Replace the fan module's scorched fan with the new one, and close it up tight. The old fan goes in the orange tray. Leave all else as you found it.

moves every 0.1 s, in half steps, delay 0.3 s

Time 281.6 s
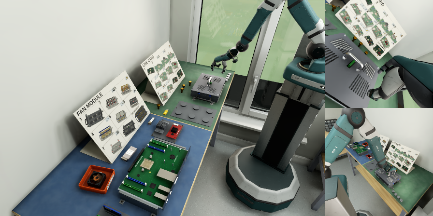C538 R602677587504599512414497550030t515517625i515580626m506544574e656545546

R577502580505514494500t500502499i500495499
R577502580505514494500t501511498i501488498m500500497
R574510576505514494500t500502500i500499500m500499500
R569532569503512495500t500508499i500494499m500500499
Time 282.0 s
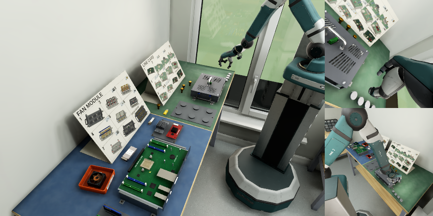C538 R618677604509598515419498559025t515519624i515574625m506544574e663545554

R553556555503510495500t499496501i499505501m500500502
R529580532
R512586512t500495501
R505570503
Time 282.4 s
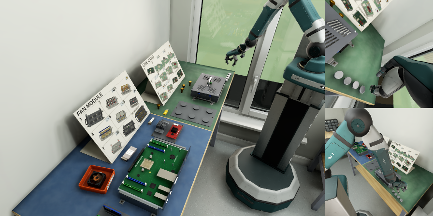C538 R632684618515598516425500566015t515526624i516568624m506543573e667551564

R503546499
R501522498
hold
hold
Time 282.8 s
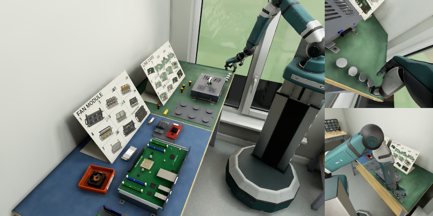C538 R633699619515597516426501567021t515522624i515572625m506544574e663563572

R502508501
R504518502
R502522501
R500516500
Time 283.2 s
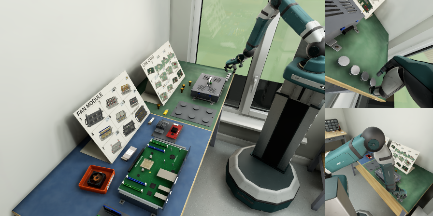C538 R633701620515597517426500567021t515522625i515572625m506544574e663564572

R500508500
hold
R500500500
Rt500507500i500496500
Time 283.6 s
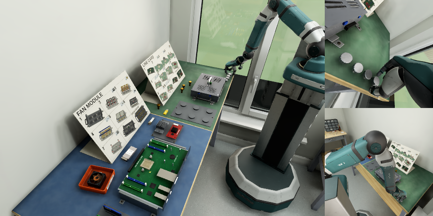C538 R634704620515597517426500567021t515522625i515572625m506544574e662567574

hold
Ri500496500
Rt500505500i500496500
Rt500505500i500496500
Ri500496500
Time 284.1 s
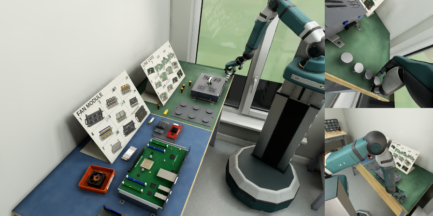C538 R634704620515597517426500567014t515527625i515569625m506544574e662567574

Rt500501500i500499500
Rt500505498i500495499m500500499
Rt501509497i501492498m500500497
Rt501510497i501490497
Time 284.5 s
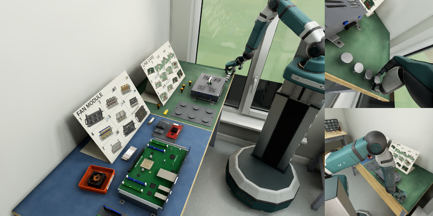C538 R634704620515597517426500567010t515530625i515567626m506544574e662567574

Rt501510497i502489497m500500497
Rm500500497
Rm500500497
Rm500500497
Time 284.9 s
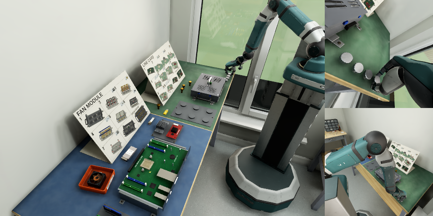C538 R634704620515597517426500567008t516531624i515566625m506544571e662567574

hold
R500496500t500509498m500500497
R500478500
R500454500m500500497
R501430498
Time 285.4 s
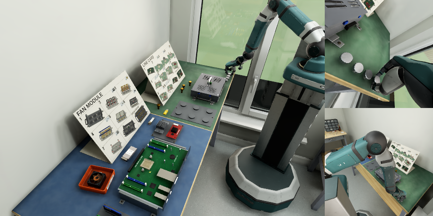C538 R634704620515597517426500567008t516532624i516566625m506544567e662567574

R499414493
R485422471500494500500m500501498
R472440444500488500500
R463468424500484500500
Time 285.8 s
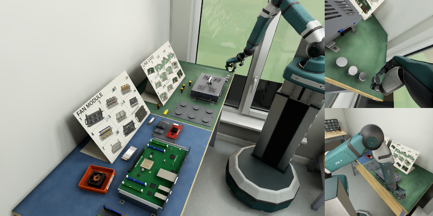C538 R634692619515597517426500567009t515531624i516566625m506544564e666555567

R457490415500480500500
R453500410498478499500
R452502406498478499500
R452500406500476500500
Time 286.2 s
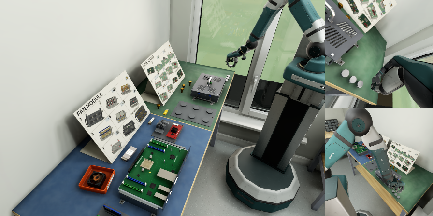C538 R627682607513597519419500559009t515531624i516566625m506545563e664547557

R451500405500476500500
R451500405497476501500
R449500404497474501500
R450502402500474500500
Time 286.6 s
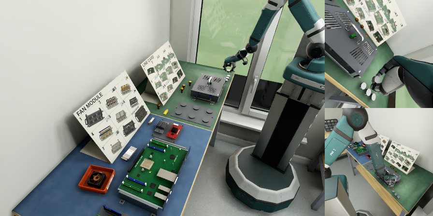C538 R618681587510597521410500544009t515531624i516566625m506545563e658545548

R452500403499474502500
R452500403499474502500
R450500402498472499500
R452500403498472499500
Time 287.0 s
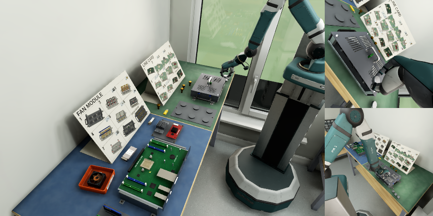C538 R607682567506597522403500526009t515531624i516566625m506545563e652544538

R452500403499474502500
R454504407499476502500
R459510415498478499500
R472524444498486499500
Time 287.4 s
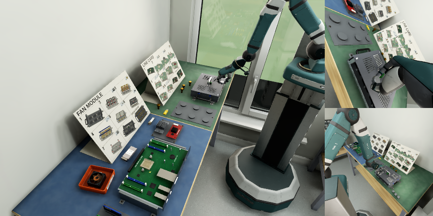C538 R597682547502597523400500505009t515531624i516566625m506545563e647544528

R487532472499494502500
R495522488
R498508495t502510497
hold
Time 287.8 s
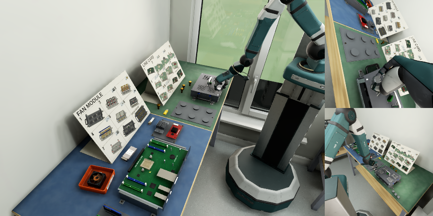C538 R590685533499597523400501492009t515531624i516566625m506545563e641549522

hold
R500502500
R500506500
R501508498
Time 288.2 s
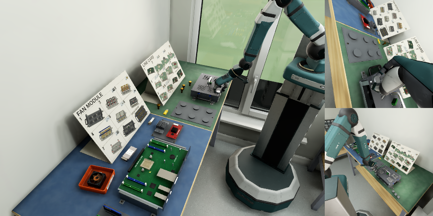C538 R590687532498597522400500492009t516531624i516566625m506545563e640550522

R500506500
R500504500
hold
hold
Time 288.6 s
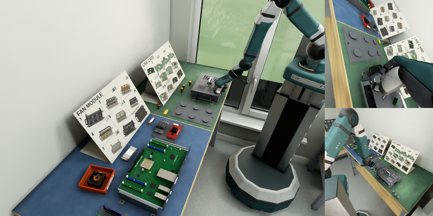C538 R590689532498597522400500492009t516531624i516566625m506545563e639551522

R500500500496506498500
R499500502492510498500
R499500502489516499500
R499500502487518500500
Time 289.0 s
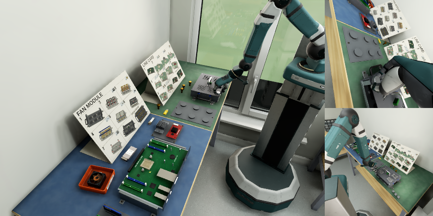C538 R590689532498598522400500492009t516531624i516565625m506545563e639551523

R499500502487520500500
R501500503486520502500
R500500504486520502500
R500500504488518501500
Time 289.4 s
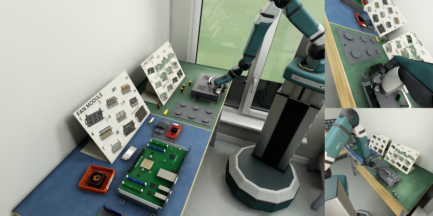C538 R590689532501599513400500504009t516531624i516565625m506545563e639551523

R501500503490516502500
R499498502491512500500
R500496500496506500500
R500494500
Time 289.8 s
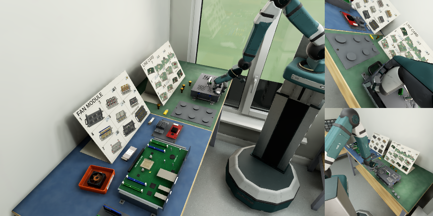C538 R590689532500600503402500519009t516531624i516565625m506545563e639551524

R500494500
hold
hold
R500500500
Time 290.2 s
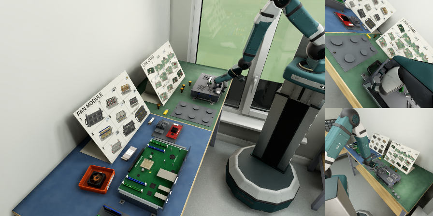C538 R590689532500600500403500523009t516531624i516565625m506545563e639550524

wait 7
R500500500t500507498i500493498
Rt500502500i500498500
Rt500499500i500501500
Rt500497500i500504500
Rt500496500i500504500
hold
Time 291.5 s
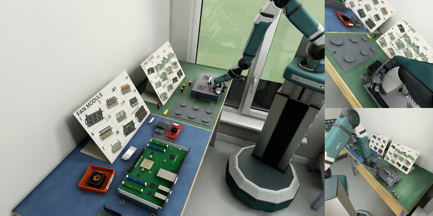C538 R590689532500600501403500523011t515529625i516566625m506545563e639551524

Rt500496500i500501500m500499503
Rm500499506
R504500500
R516502503500502500500m500500506
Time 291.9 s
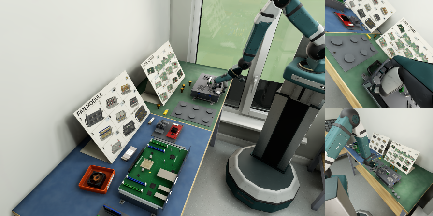C538 R590689532500600500403500523016t515526624i516570625m506544563e639551524

R528502507500504500500t500499500m500500506
R531502513500506500500
R520502519500506500500i500495500
R469500523i500492499
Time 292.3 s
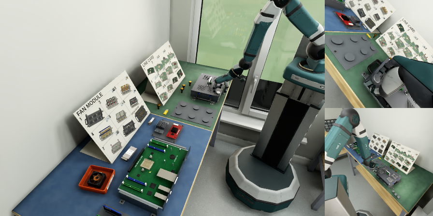C538 R593689533500600500403500524020t515524624i515575626m506543571e640550525

R429500519i500493499
R451500501501496498500i500499500
R489498481500494500500m500500501
R502498472499494502500t503504500
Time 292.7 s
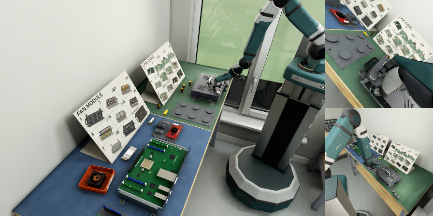C538 R587689537500600500404500527018t515523624i515569625m506543573e639552527

R496500471500494500500t507504500
R481500475500494500500t509506500
R485498477499496502500t510509500
R531498477499498502500t507513499
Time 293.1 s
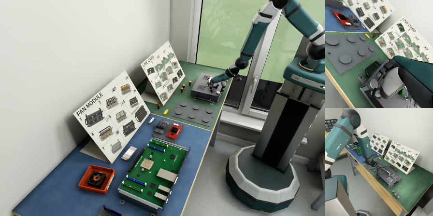C538 R586689533501600500402501522024t509517625i515570626m506543574e638552524

R570500479t503512498
R550500498500502500500t499502499
R511500519500506500500t497497500
R499502530500506500500
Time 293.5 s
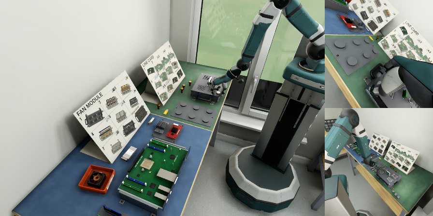C538 R592689528500600500402500520015t519527624i515570626m506543574e639550522

R508500535500508500500t497497500
R522500533500508500500i498494499
R517500528501508498500t499499500i499490498
R470500525i500488498
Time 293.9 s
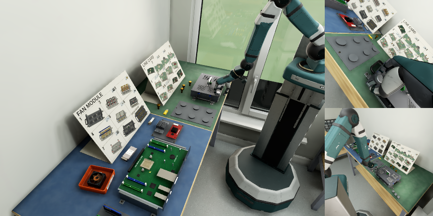C538 R593689532500600500403499524021t516524624i516577626m506543574e640550524

R428500520500500500500i500491498
R448500501500496500500i500499500
R491500482500496500500i500503501
R503498475500494500500t504504500
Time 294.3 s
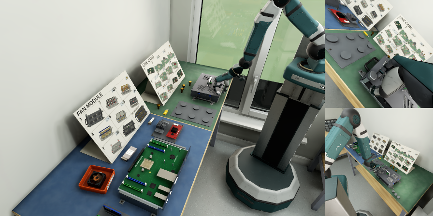C538 R587689537500600500404500526017t515523624i515567624m506543574e639552527

R495500473500494500500t507504501
R481500475499494502500t508506500
R485500477499494502500t509509500
R530498475t508513499
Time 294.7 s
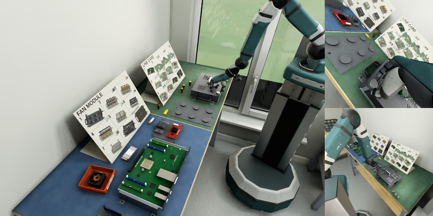C538 R586689533501600500402501522025t509517625i515570625m506543574e638552524

R570500479t504512498
R551500500500502500500t499503499
R510500520500506500500t496498500
R499502529500508500500t496496501
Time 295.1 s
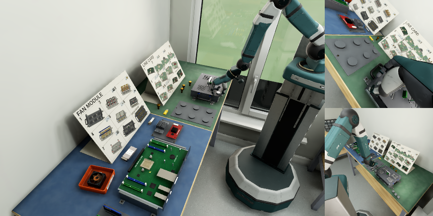C538 R592689528500600500402500520015t519526624i515570625m506543574e639550522

R508500535500508500500
R522500533500508500500i498494499
R517500528501508498500i499490499
R468500524i501488499
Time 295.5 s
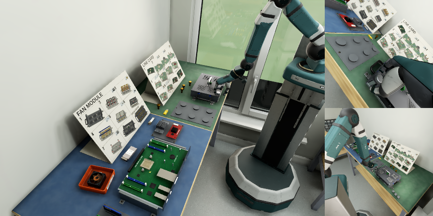C538 R593689532499600500403499523021t516524624i515577626m506543574e640550524

R428500520500500500500i501492499
R450502502500498500500i501500500
R491500482500496500500i500503500
R502498472500494500500
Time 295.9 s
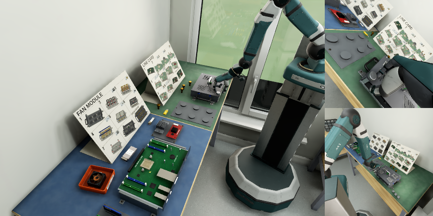C538 R587689537500600500404500526017t515523625i515567625m506543574e639552527

R496500471500494500500t507504499
R481500475499494502500t509505499
R484498479499494502500t510509499
R531498477t508513499
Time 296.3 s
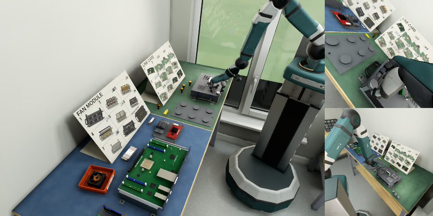C538 R586689533501600500403501522024t509517625i515570625m506543574e638552524

R572500480t503512499
R552498499500502500500t499502500
R509500518500506500500t496498500
R497502530500508500500t496496501
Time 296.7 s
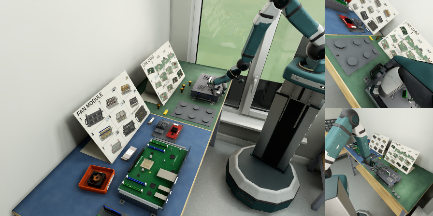C538 R592689528500600500402500520015t519526624i515570625m506543574e639550522

R508500535500508500500i498497500
R524500534501508498500i498494499
R517500528501508498500i499490499
R468502524i501488499
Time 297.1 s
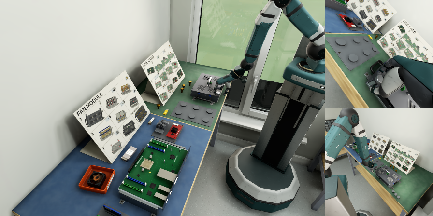C538 R593689532499600500403499524022t516524625i516577626m506543574e640550524

R427500522500500500500i501491499
R450500502500496500500i500499500
R491500482500494500500i500503500
R502498472500494500500t503502499
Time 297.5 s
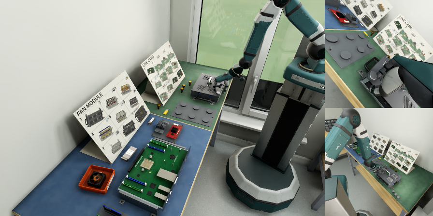C538 R587689537500600500404500527017t515523625i515567625m506543574e639552527

R496498471500494500500t507503499
R481498475499494502500t509505499
R485498477499496502500t509509499
R531498477499496502500t507513499
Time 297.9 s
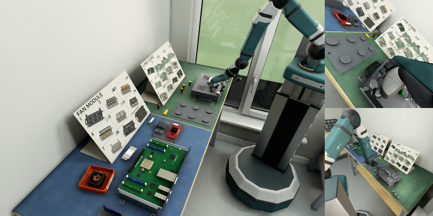C538 R586689533501600500402501522025t509517624i515570625m506543574e638552524

R572500480t503511499
R552500499500502500500t499502500
R509500518500506500500t497498500
R497502530498508499500
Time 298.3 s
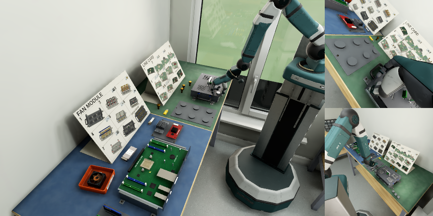C538 R592689528500600500402500519016t519526624i515570625m506543574e639550522

R508500535498508499500i498497500
R523500536500508500500i498494499
R517500528500508500500t499499501i499490499
R468500524i500488499
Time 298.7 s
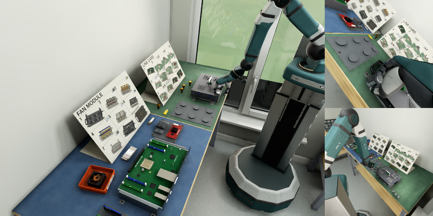C538 R593689532500600500403500524021t516524624i516578626m506543574e640550524

R428500520501500498500i501492499
R450502502501496498500i501499500
R495500482500496500500i500503500
R519498474499496502500
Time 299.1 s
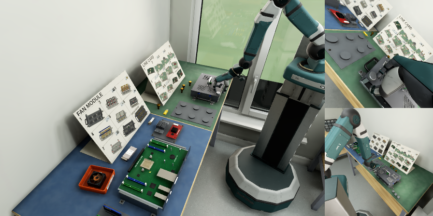C538 R587689537500600500404500527017t515523625i515567625m506543574e639552527

R524500478t506504499
R515500487500498500500t505504499i500501500
R506500496t501501500
hold
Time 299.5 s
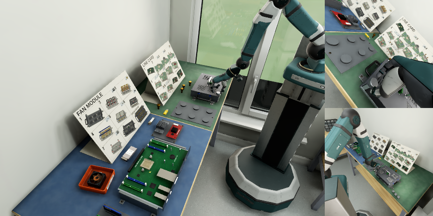C538 R589689533500600500403500524019t514523625i515570625m506543574e639551525

hold
R519500478500496500500
R534500463500492500500
R521500484500496500500
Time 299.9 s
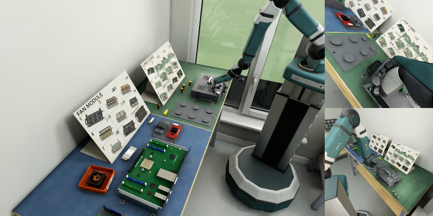C538 R590689532500600500403500523018t516524625i515570625m506543574e639551524

R504500511500504500500i501494500
R498500526498508499500i500492499
R507502530500508500500i499491499
R519502529500508500500
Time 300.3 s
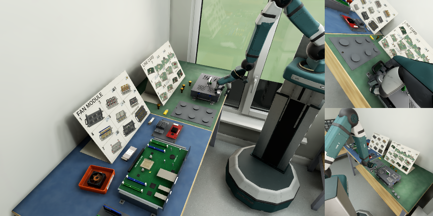C538 R593689529500600500402500521021t515524625i516576626m506543574e639550523

R521500526501508498500i500488498
R476500526i501486498
R430500524500500500500i501488498
R445500504500498500500i500498500
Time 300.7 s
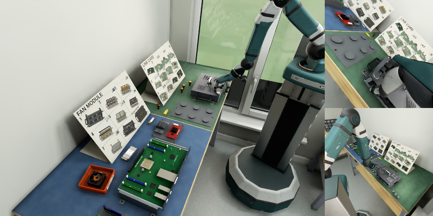C538 R595689535500600500404500526020t515524625i514574626m506543574e640550526

R486500482500494500500i500504501
R502498472502494501500i500506501
R498498472500494500500t507504500
R483498476500494500500t509505499
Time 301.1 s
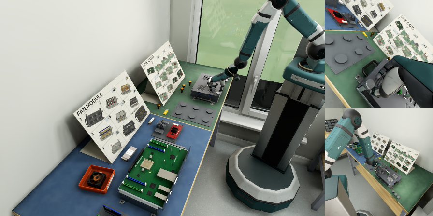C538 R586689536501600500403500525019t509520625i515566625m506543574e638552526

R479498479499496502500t509508499
R525498476499498502500t507512498
R570500479t503512498
R555500498500502500500t499503500
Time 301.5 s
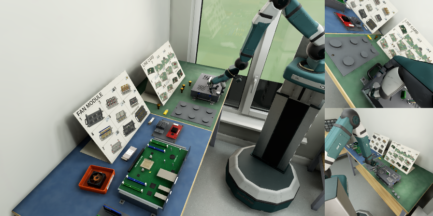C538 R584689530501600500402501520025t517517625i515570625m506543574e638552523

R514500518500504500500t497498501
R498502528500506500500t496496501
R506500534500508500500
R522500533500510500500i498495499
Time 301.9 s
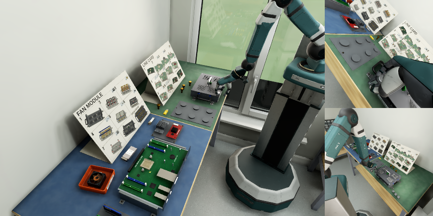C538 R593689528500600500402500521017t518526624i517573626m506543574e639550523

R520500528500508500500i498491499
R474500525i500488499
R429500523i501490499
R446500505501498498500i501498500
